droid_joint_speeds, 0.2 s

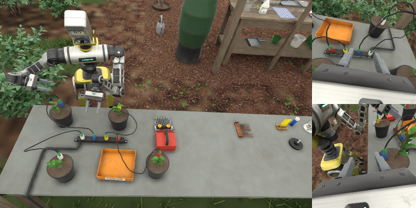R joints -24 46 52 128 132 -101 -54, 230 -275 246, 6 91 -42, 100 -7 0, 60. L joints 33 -4 -34 123 0 -101 19, 475 -2 226, 75 -28 -60, -34 -94 0, 60. Torso joints 418. Base. Camera 1342 114 1295, -61 22 -76, 24 97 9

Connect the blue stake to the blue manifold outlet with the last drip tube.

[-0.06, -0.07, 0.27, 0.17, 0.18, -0.07, 0.20, 0.45, 0.17, -0.10, 0.04, 0.04, 0.02, -0.24, -0.01, 0.46, -0.001, 0.000, 0.000, 0.00]
